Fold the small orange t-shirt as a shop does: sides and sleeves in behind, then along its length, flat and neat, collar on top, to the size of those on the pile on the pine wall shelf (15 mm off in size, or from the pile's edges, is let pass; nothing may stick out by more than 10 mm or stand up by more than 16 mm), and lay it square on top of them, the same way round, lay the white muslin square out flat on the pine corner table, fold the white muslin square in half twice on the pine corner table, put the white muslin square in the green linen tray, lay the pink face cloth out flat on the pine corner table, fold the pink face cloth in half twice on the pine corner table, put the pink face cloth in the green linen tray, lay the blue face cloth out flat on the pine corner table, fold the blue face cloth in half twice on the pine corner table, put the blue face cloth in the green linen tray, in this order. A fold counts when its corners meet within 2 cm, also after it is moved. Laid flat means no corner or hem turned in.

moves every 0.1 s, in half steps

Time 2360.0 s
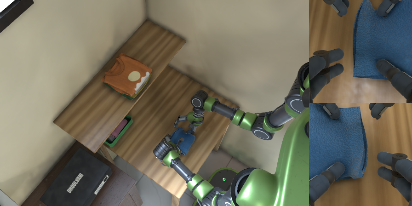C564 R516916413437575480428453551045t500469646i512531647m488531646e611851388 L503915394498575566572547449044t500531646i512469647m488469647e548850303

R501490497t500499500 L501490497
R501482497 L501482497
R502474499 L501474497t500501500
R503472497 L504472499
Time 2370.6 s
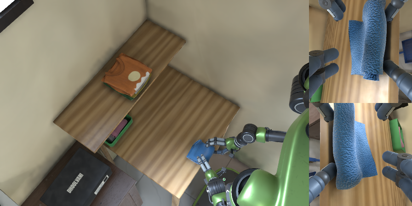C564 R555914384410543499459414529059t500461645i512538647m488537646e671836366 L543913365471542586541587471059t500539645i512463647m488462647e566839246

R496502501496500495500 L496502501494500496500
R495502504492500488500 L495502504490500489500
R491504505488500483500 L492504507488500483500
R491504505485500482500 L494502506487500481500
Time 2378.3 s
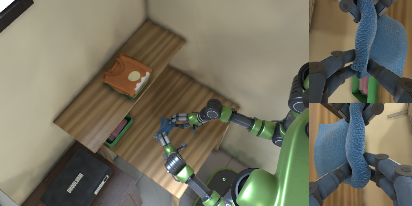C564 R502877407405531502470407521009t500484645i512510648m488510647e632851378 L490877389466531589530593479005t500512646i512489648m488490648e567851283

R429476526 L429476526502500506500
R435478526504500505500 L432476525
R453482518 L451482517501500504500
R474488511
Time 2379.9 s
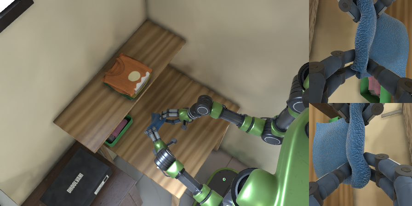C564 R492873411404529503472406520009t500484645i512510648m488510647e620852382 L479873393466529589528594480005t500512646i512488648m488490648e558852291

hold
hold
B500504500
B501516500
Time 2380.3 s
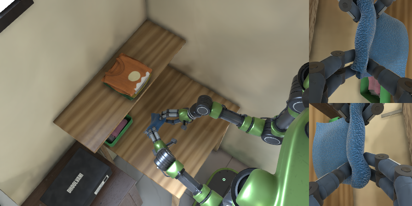C564 R491873410404529503472406520009t500484645i512510648m488510647e620852382 L479873393466530589528594479005t500512646i512488648m488490648e558852291

B501532501
B501543501
B501546501
B502540501
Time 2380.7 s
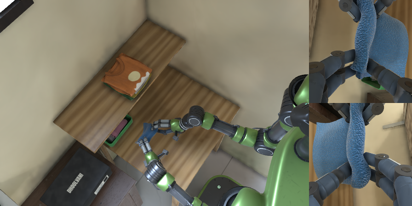C564 R479873395404529503472406519009t500484645i512510648m488510647e610852369 L467874377465529589528594480005t500512646i512488648m488490648e549852278

B501527501
hold
hold
hold
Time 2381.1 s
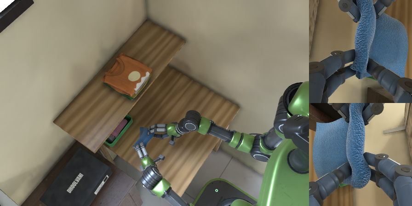C564 R477873391404529503472406519009t500484645i512510648m488510647e606852363 L464873374465529589528594480005t500512646i512488648m488490648e544852272

hold
hold
R494498487
hold
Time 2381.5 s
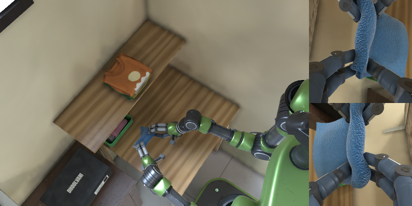C564 R477874392404529503472406520009t500484645i512510648m488510647e606852364 L465873374465529589528594480005t500512646i512488648m488490648e545852273

hold
hold
hold
hold
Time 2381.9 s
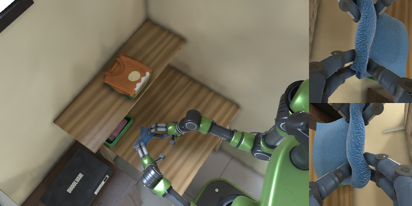C564 R478873392404529503472406520009t500484645i512510648m488510647e606852364 L465873375465529589528594480005t500512646i512488648m488490648e545852273

hold
hold
hold
hold
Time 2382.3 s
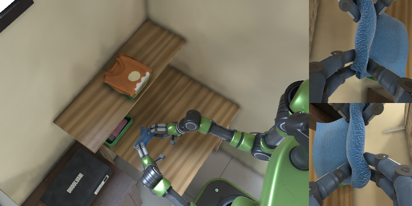C564 R477873392404529503472406520009t500484645i512510648m488510647e606852364 L465873374465529589528594480005t500512646i512488648m488490648e545852273

Re498508501 Le498508501
R502496499 L502496499
Re496522501 Le497522503
Re494526502 Le495526504
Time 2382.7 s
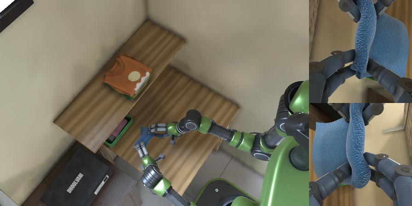C564 R477873392404529503472406520009t500484645i512510648m488510647e606853364 L465873374465529589528594480005t500512646i512488648m488490648e544853273

Re494534502 Le495534504
Re492538503 Le494538506
Re491542503 Le492542507
Re489546504 Le490548508
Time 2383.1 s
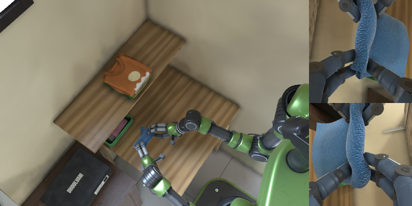C564 R477873392404529503472406520009t500484645i512510648m488510647e605858364 L465873374465529589528594480005t500512646i512488648m488490648e544858274

Re487550505 Le489550510
Re485554505 Le487554511
Re483556506 Le486556513
Re481556506 Le484558514
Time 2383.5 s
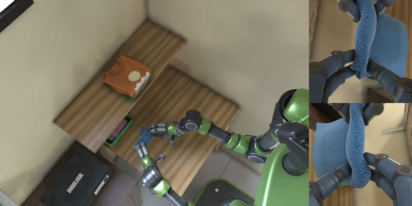C564 R477873392404529503472406520009t500484645i512510648m488510647e603867365 L465873374465530589528594480005t500512646i512488648m488490648e542867275

Re479556507 Le482556515
Re477556508 Le482556515
Re477556508 Le480556517
Re475556508 Le479556518
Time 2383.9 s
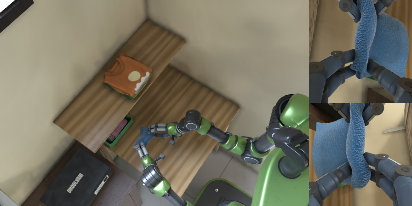C564 R477873392404529503472406520009t500484645i512510648m488510647e600875366 L465873374465530589528594480005t500512646i512488648m488490648e539875277

Re473554509 Le477556520
Re472554512 Le477554520
Re472554512 Le475554521
Re470552512 Le474554522
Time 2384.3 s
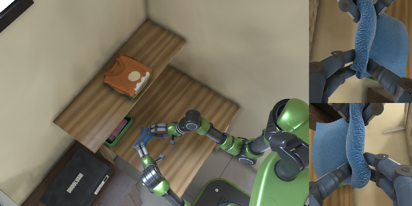C564 R477873392404529503472406520009t500484645i512510648m488510647e596884368 L465873374465530589528594480005t500512646i512488648m488490648e536884280

Re468552513 Le472552524
Re467550513 Le472550524
Re470544512 Le474544522
R502500499e474536511 L502500499e477538518
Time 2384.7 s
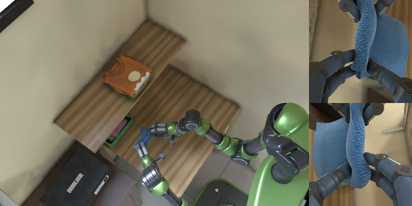C564 R477873392404529503472406520009t500484645i512510648m488510647e591892370 L465873374465530589528594480005t500512646i512488648m488490648e532892284

Re479530507 Le482530515
hold
R504500499e487518505 Le489518510
Re491512503
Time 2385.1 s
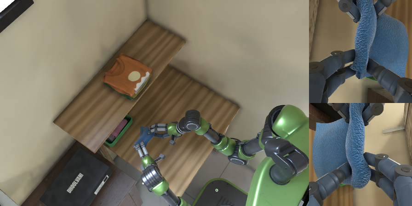C564 R477873392404529503472406520009t500484645i512510648m488510647e588895371 L465873374465529589528594480005t500512646i512488648m488490648e529896286

hold
hold
hold
hold
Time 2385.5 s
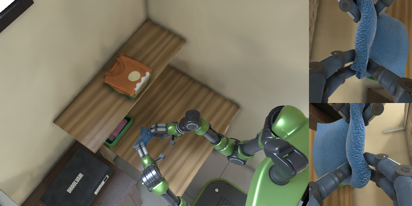C564 R477873392404529503472406520009t500484645i512510648m488510647e587897371 L465873374465529589528594480005t500512646i512488648m488490648e529897286

hold
hold
hold
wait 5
R487502511504500505500 L487502511504500505500
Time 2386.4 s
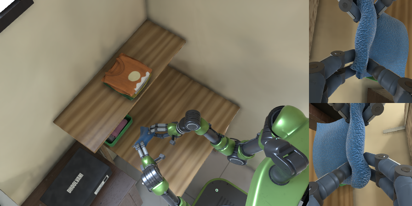C564 R477873392404529503472406520009t500484645i512510648m488510647e587897371 L465873374465529589528594480005t500512646i512488648m488490648e529897286

R470504525508500510500 L470504523508500510500
R457506534509500514500 L456506532509500514500
R452506540511500515500 L451506536511500515500
R450506540511500515500 L449506536511500515500
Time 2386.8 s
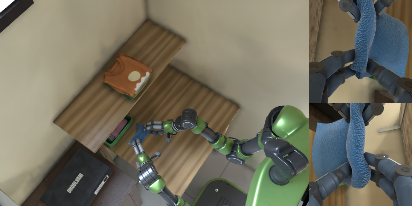C564 R471874397403522504479403515009t500484645i512510648m488510647e586896372 L458874380464523590521596484005t500511646i512488648m488490648e527897287

R450506540511500515500 L450506538512500517500
R450506540511500515500 L450506538512500517500
R448506541511500515500 L448506539511500515500
R445508542510500516500 L444508540509500514500
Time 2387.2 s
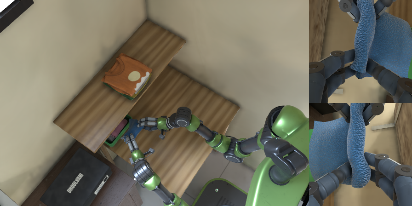C564 R462875403401514505487401509009t500484645i512510648m488510647e583895374 L450875386463514592513599491005t500511646i512488648m488490648e525896289

R439508544509502514500 L438510542509500514500
R438510547508502512500 L435508545508500512500
R434508548508500512500 L433510546508500512500
R435510550508500512500 L433508546508498512500
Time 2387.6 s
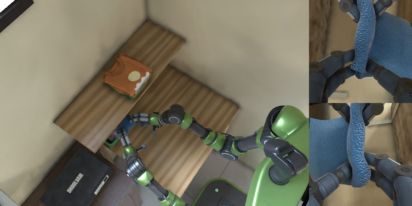C564 R452877411400507505493400505009t500484645i512510648m488509647e578893376 L439877393462507592507600495005t500511646i512488648m488490648e520894293

R435508550508500510500 L433510546508498512500
R435510550508500510500 L434508548508498510500
R434510548507500508500 L432508548505500509500
R432510548 L431510547504500507500
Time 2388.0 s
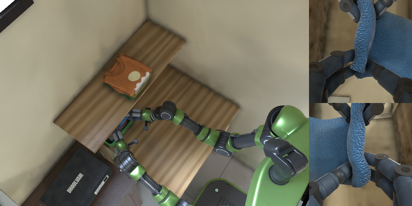C564 R441878419400501505499400501009t500484645i512510648m488509647e571890381 L428878401462502592502600499005t500511646i512488648m488489648e514891298

R432510548504502505500 L431512547
R432510548 L433512546
R434512548 L433512546
R438512547 L437512545
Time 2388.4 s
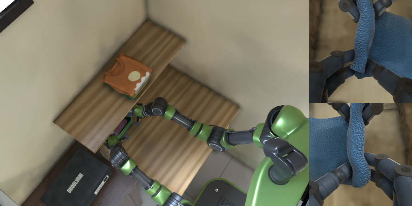C564 R430880426400499506501400500009t500484645i512510648m488509647e562885385 L417881409462500592500600500005t500511646i512488648m488489648e506885304

R441512543 L440512541
R448512539499500498500 L447512537
R456512532 L453512531
R463512527499500496500 L462512526497498499500
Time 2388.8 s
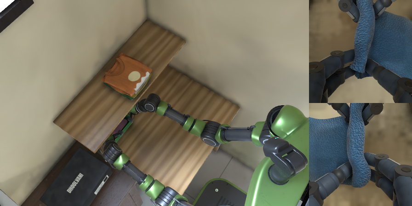C564 R421883432400500506500400500009t500484645i512510648m488509647e554878390 L409883415462500592500600500005t500511646i512488648m488489648e498879309

R470512523 L467510522
R472512522499500496500 L471510520497500497500
R474512522 L473512520
R472512522497500497500 L471512520
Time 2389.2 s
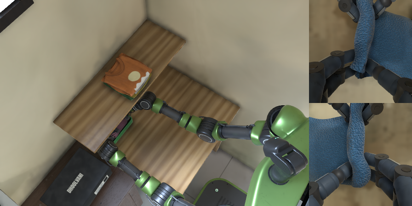C564 R417885436400501505499400501009t500484645i512510648m488509647e549873393 L404885418462502592502600499005t500511646i512488648m488489648e494874313

R475512519 L473510520499500498500
R482506515 L481508513
hold
hold
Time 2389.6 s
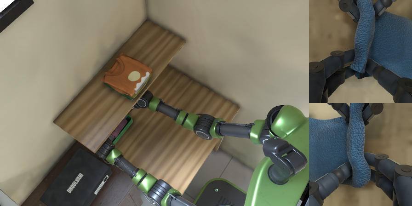C564 R413887438400502505498400502009t500484645i512510648m488509647e546868396 L400887421462502592503600498005t500511646i512488648m488489648e490869316

hold
hold
hold
hold
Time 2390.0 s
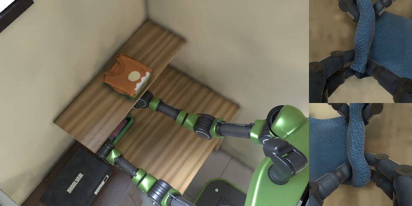C564 R413887438400503505498400502009t500484645i512510648m488509647e545868396 L400887421462503592503600498005t500511646i512488648m488489648e490869316

hold
hold
R504508499 L503508497498500501500
R506520498499500498500 L503520497497500499500
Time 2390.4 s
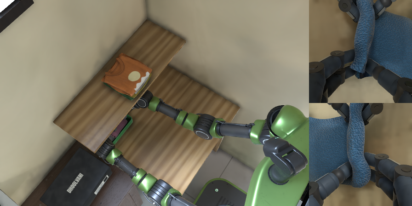C564 R413887438400503505498400502009t500484645i512510648m488509647e545868396 L400887421462503592503600498005t500511646i512488648m488489648e490869316

R507530496 L505530496
R509530495499500496500 L507530496499500498500
R512528492 L512528492499500498500
R516524490499500496500 L515524489499500496500
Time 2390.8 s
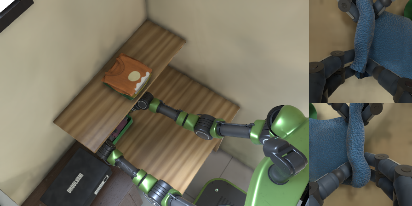C564 R414892438400504505496400503009t500484645i512510648m488509647e546868395 L401892420462504592504600497005t500511646i512488648m488490648e490870315

R519520487 L518518485497500497500
R523516486497500497500 L520514485497500497500
R523512486496500495500 L522512484496500495500
R521508487496500495500 L521508487496500495500
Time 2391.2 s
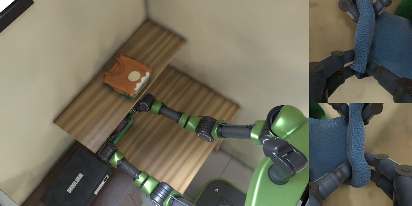C564 R417895436400507505494400505009t500484645i512510648m488509647e548871394 L404895418462507592507600495005t500511646i512488648m488490648e492873314

R519506487496500493500 L519506487496500493500
R519504487495500491500 L517504488494500494500
R517502488495500491500 L517502488493500492500
R519502487495500491500 L517500488493500492500
